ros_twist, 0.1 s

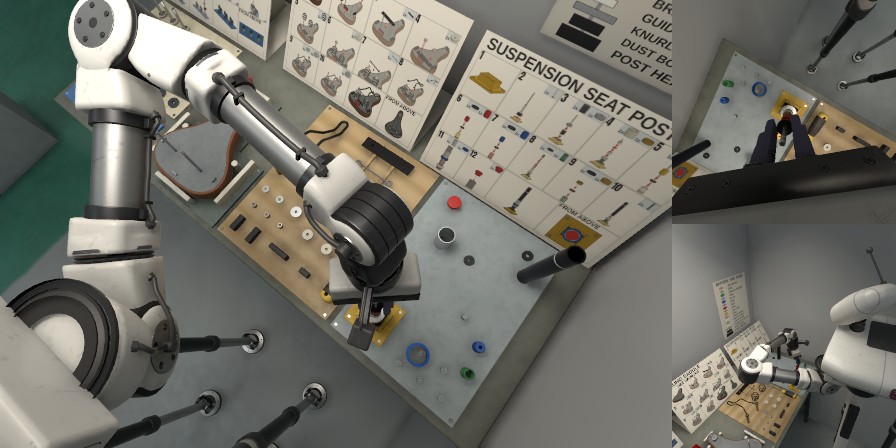R 467 -208 229, -21 -18 -96, -64 77 -1, 21. Base. Camera 423 -233 790, 19 26 -95, 60 -80 -9

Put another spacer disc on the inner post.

twist: {linear: {x: -0.001, y: -0.001, z: -0.059}, angular: {x: 0.00, y: 0.00, z: 0.00}}
gripper: {position: 0.000}
cmd_vel: {linear: {x: 0.000, y: 0.000}, angular: {z: 0.00}}
